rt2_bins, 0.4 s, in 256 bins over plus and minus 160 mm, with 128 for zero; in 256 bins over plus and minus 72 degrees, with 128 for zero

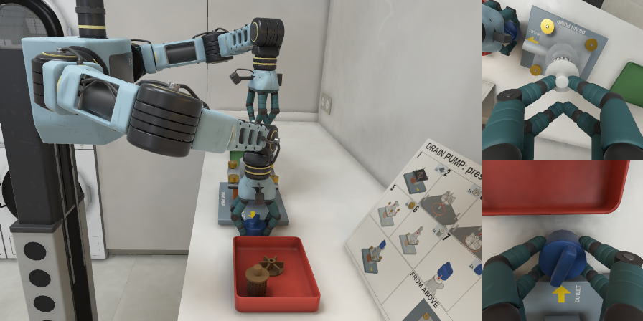R 448 -166 26, 0 0 -100, -100 -1 0, 37, tips 19 -27 130, 19 27 131, -19 27 130, -19 -27 131. L 467 9 243, -1 1 -100, -35 94 1, 9, tips 18 12 131, 19 -13 131, -19 -5 128, -19 6 128. Base. Camera 377 -920 463, 4 94 -34, 100 -3 4

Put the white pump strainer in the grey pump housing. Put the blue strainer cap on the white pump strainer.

0 128 128 128 128 128 128 204 128 128 128 128 128 128 128 128 128 128 128 128 128 128 121 128 128 128 255 128 128 128 128 128 128 128 128 128 128 128 128 128 128 128
